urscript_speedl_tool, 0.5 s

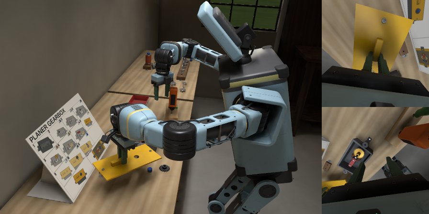R 29 588 1341, 0 100 0, 73 -1 69, 62. L -124 698 942, -1 100 -1, -60 0 80, 16. Base. Camera 815, 2 44 90, 100 -4 0

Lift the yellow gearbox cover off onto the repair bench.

speedl(in_tool([-0.047, -0.136, 0.054, 0.00, 0.00, 0.72]), a=5) # right
rq_move(112) # right
speedl(in_tool([0.074, -0.054, 0.141, 0.00, -0.01, 0.44]), a=5) # left
rq_move(254) # left
set_base([0.000, 0.000, 0.000])
